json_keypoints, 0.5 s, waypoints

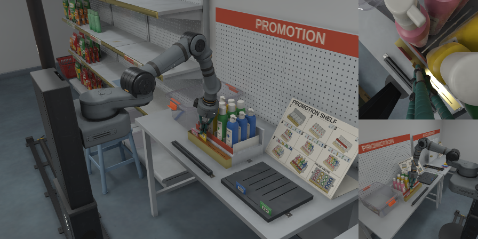R 588 83 81, 2 31 -95, 100 -1 2, 6. Base. Camera -268 -1207 944, 43 78 -45, 86 -51 -5
{"arm": {"points": [585.4, 45.3, 194.8, 575.1, 83.0, 80.6, 600.8, 82.8, 81.1]}, "base": [0.0, 0.0, 0.000]}

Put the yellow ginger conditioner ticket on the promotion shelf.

{"arm": {"points": [583.0, 45.3, 188.4, 576.2, 84.0, 74.6, 596.2, 83.9, 75.1]}, "base": [0.0, 0.3, 0.000]}
